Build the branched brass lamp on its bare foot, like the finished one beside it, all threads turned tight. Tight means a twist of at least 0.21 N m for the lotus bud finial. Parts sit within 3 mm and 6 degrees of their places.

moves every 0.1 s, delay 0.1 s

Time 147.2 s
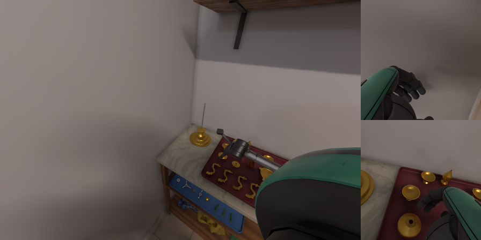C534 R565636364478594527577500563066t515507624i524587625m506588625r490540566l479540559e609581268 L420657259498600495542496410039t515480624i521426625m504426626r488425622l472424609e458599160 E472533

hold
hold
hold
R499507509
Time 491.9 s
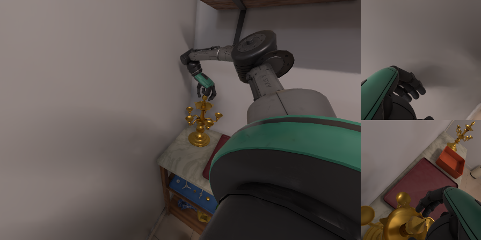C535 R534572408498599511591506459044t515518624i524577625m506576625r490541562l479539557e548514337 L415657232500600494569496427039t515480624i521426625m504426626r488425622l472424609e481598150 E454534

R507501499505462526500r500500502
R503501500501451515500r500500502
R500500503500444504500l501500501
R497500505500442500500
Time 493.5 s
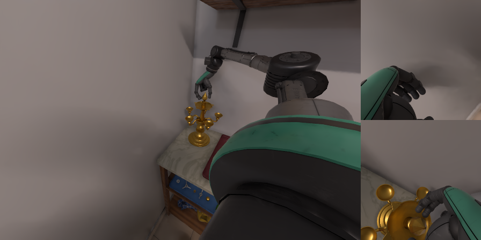C535 R534572409526593476417535544044t515518624i524576625m506576625r490540566l479539559e569522334 L415657232500600494569496427039t515480624i521426625m504426626r488425622l472424609e481598150 E454534

R498500496500442500500
R499500496499442500500
R501499496499442500500
R501499496499442500500
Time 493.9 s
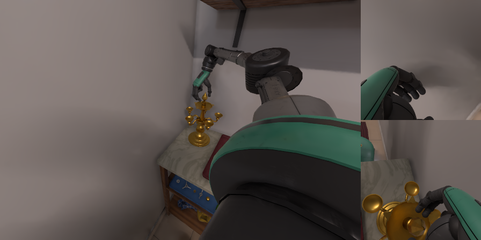C535 R534572409535594501409534477044t515518624i524576625m506576625r490540566l479539559e556522338 L415657232500600494569496427039t515480624i521426625m504426626r488425622l472424609e481598150 E454534

R502500496500445500500
R503500497500451500500
R503499498499463499500e497492498
R501499499499481499500
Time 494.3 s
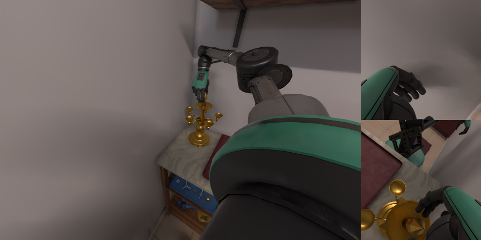C535 R534572408521594528462534414044t515518624i524576625m506576625r490540566l479539559e552522339 L415657232500600494569496427039t515480624i521426625m504426626r488425622l472424609e481598150 E454534

hold
R500501500500500500500
hold
hold
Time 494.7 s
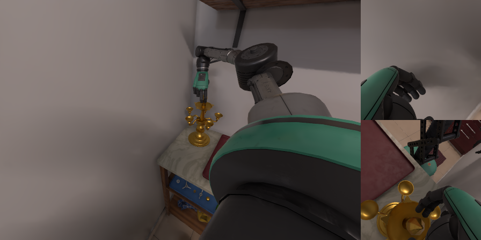C535 R534572408517594531477534409044t515518624i524576625m506576625r490540566l479539559e551520339 L415658232500600494569496427039t515480624i521426625m504426626r488425622l472424609e481598150 E454534

hold
Rt500502500i500498500m500499500
Rt500505500i500495500m500496500
Ri500495500m500496501
Rt500504500i500495500m500496501
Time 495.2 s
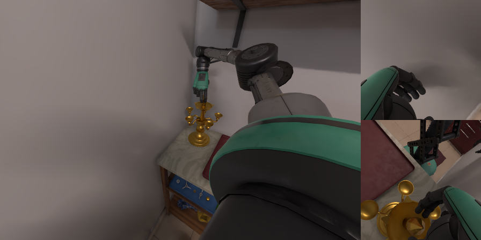C535 R534572408517594531477534409038t515521624i524573625m506573625r490540566l479539559e551520339 L415657232500600494569496427039t515480624i521426625m504426626r488425622l472424609e481598150 E454534

Rt500503500i500495500m500495500
Rt500503500i500495500m500494500
Rt500499500i500495500m500495500
Ri500495500m500495500
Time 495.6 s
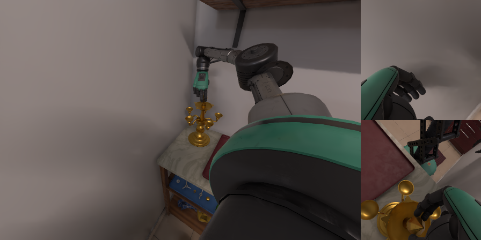C535 R534572408517594531477534409029t515523624i524567626m506567625r490540566l479539559e551520339 L415657232500600494569496427039t515480624i521426625m504426626r488425622l472424609e481598150 E454534

Ri500499500m500495500
Rm500494500
Rt500506500i499495499m500498499
Rt501512498i499492498m500495497r500500497l500500498
Rt501517496i499490497m500492496
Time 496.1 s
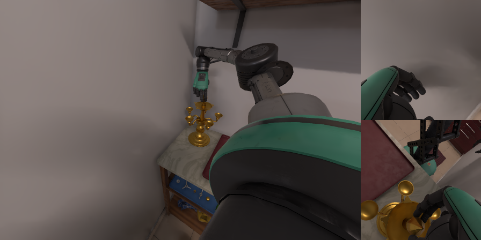C535 R534572408517594531477534409027t515523625i524565626m506564626r490540566l479539559e552520339 L415657232500600494569496427039t515480624i521426625m504426626r488425622l472424609e481598150 E454534

Rt501511497i499493498m500494497r500500497l501500497
R500499501500502500500r500500497
R500499502500515500500t501510498l501500498
R499500503501530500500t501512498i498491498r500500497l500500498
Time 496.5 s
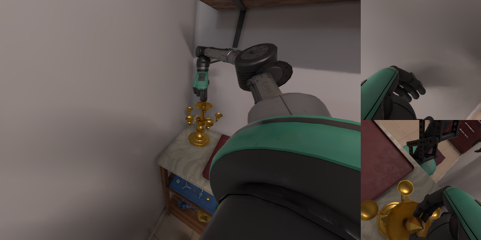C535 R534572408518594530474534410025t515524624i524565626m507564625r490540561l479539556e551520339 L415657232500600494569496427039t515480624i521426625m504426626r488425622l472424609e481598150 E454534

R498500504501543500500t502513497m499492497l500500498
R498500504501550500500t503515497i498489497m499491497r500501497l500500498
R499500504501553500500l500501498
R500500504501554501500t503515496r500501498l500501498
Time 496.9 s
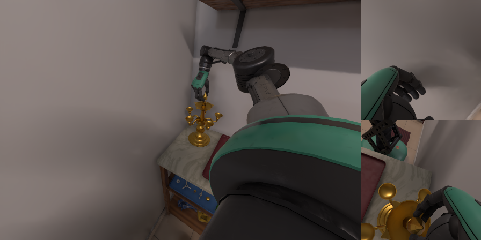C535 R534572409533593514426535443025t514524624i524565626m506563625r490540558l479540553e551522340 L415658232500600494569496427039t515480624i521426625m504426626r488425622l472424609e481598150 E454534

R501500504501554501500r500501498
R502500503501554500500
R503500502501553500500r499501499l500501499
R503499502501553500500e531498486
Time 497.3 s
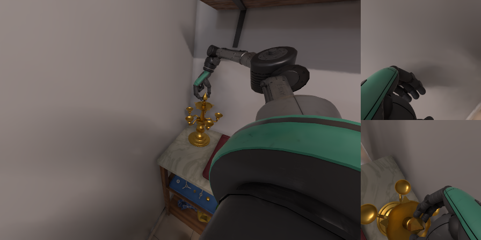C535 R534572409533593487407535513025t514524624i524564626m506563625r490541556l479541552e561521337 L415658232500600494569496427039t515480624i521426625m504426626r488425622l472424609e481598150 E454534

R504499501501553500500
R504500500501554500500
R504500499501554500500
R504499498500553500500e519503488
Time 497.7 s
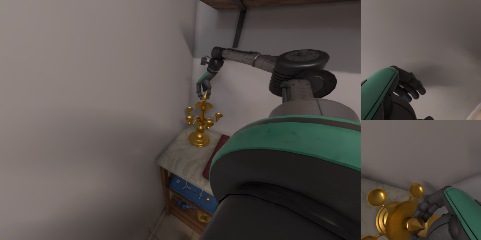C535 R535572409514594468443534575025t514525624i524564626m506564625r490542556l478542551e573522331 L415658232500600494569496427039t515480624i521426625m504426626r488425622l472424609e481598150 E454534

R504499497500553500500e514498489
R503499496500553500500e509493491
R502499495500553500500e503488494
R502499494500553500500t505515497m500492497r500501500e497483496
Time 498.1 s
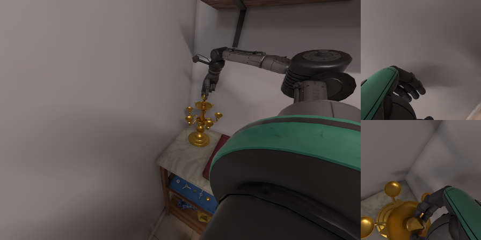C535 R535572409487594467511534593025t514525624i524565626m506564625r490542556l478542551e579521327 L415657232500600494569496427039t515480624i521426625m504426626r488425622l472424609e481598149 E454534

R502499494500554499500
R501499494500554499500
R499499494500553500500
R499499494499553500500
